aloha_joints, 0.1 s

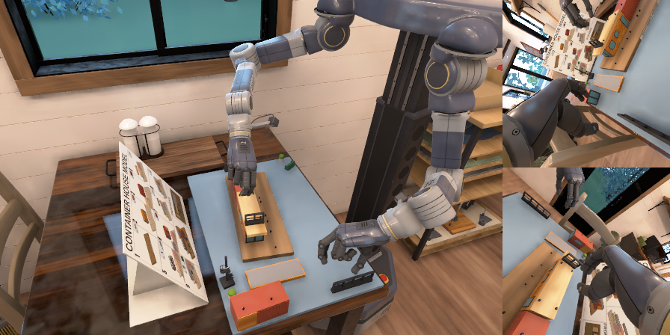R joints 34 69 -93 83 81 -40 -27, 545 -12 180, 19 8 -98, 34 93 14, 25, tips 15 27 124, 24 67 125, 6 66 125, -10 40 66, -21 39 60. L joints 76 19 -52 99 54 -78 -74, 477 302 145, 34 7 -94, -61 78 -16, 57, tips 15 -11 125, 24 -83 126, 6 -83 125, -10 -40 66, -21 -39 60. Torso joints 637. Base. Camera 919 585 787, -44 -66 -61, -84 55 1
[1.327, 0.327, -0.912, 1.726, 0.936, -1.358, -1.285, 0.60, 0.015, -0.011, 0.125, 0.024, -0.083, 0.126, 0.006, -0.083, 0.125, -0.010, -0.040, 0.066, -0.021, -0.039, 0.060, 0.587, 1.213, -1.623, 1.446, 1.406, -0.693, -0.467, 0.26, 0.015, 0.027, 0.124, 0.024, 0.067, 0.125, 0.006, 0.066, 0.125, -0.010, 0.040, 0.066, -0.021, 0.039, 0.060, 0.637, 0.000, 0.000, 0.000]

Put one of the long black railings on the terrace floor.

[1.344, 0.397, -0.959, 1.677, 1.006, -1.431, -1.389, 0.60, 0.015, -0.010, 0.125, 0.024, -0.083, 0.126, 0.006, -0.083, 0.125, -0.010, -0.040, 0.066, -0.022, -0.039, 0.059, 0.768, 1.181, -1.678, 1.574, 1.325, -0.628, -0.526, 0.26, 0.015, 0.027, 0.124, 0.024, 0.066, 0.125, 0.006, 0.066, 0.125, -0.010, 0.040, 0.066, -0.021, 0.039, 0.059, 0.639, 0.000, 0.000, 0.000]
